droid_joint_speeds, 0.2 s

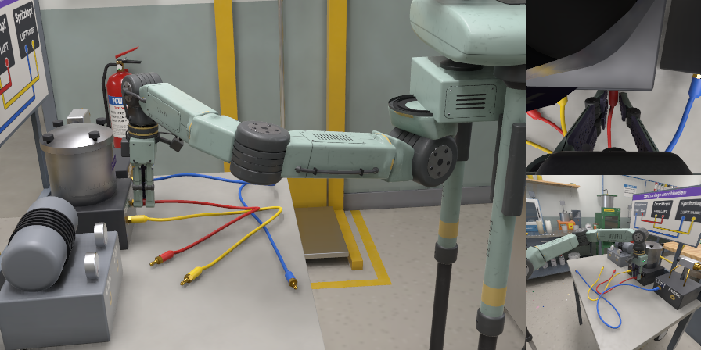R joints -29 101 84 84 84 94 123, 802 -133 913, 8 0 -100, 3 -100 0, 19. Torso joints 617. Base. Camera 589 1200 1503, -4 -92 -38, -100 5 -3

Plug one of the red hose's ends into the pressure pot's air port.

[0.00, 0.00, 0.00, 0.00, 0.00, 0.00, 0.00, 0.76, 0.000, 0.000, 0.000, 0.00]
